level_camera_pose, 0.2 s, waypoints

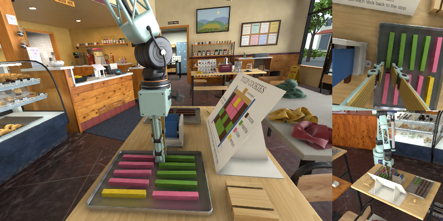R -38 336 495, 0 100 0, -14 0 -99, 25. Base. Camera 367, -2 33 94, 100 5 0
R491584374500600500486500401025 B500500500

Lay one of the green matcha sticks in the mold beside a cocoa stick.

R491584374500600500487500401010
